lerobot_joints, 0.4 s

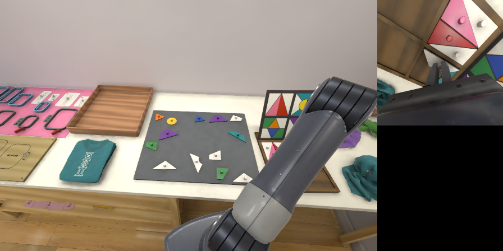R joints 61 53 68 0 59 -4, 325 -478 41, 0 -1 -100, 84 55 -1, 10. Torso joints 464. Base. Camera 17 129 690, 66 -19 -73, -28 -96 0
{"j1.pos": 60.9, "j2.pos": 52.8, "j3.pos": 68.1, "j4.pos": -0.3, "j5.pos": 58.8, "j6.pos": -3.9, "grip.pos": 9, "t1.pos": 463.8, "forward.pos": 0.0, "left.pos": 0.0, "turn_left.pos": 0.0}

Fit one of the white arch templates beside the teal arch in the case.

{"j1.pos": 60.8, "j2.pos": 53.0, "j3.pos": 68.2, "j4.pos": -0.3, "j5.pos": 58.6, "j6.pos": -4.0, "grip.pos": 0, "t1.pos": 463.8, "forward.pos": 0.0, "left.pos": -0.1, "turn_left.pos": 0.0}
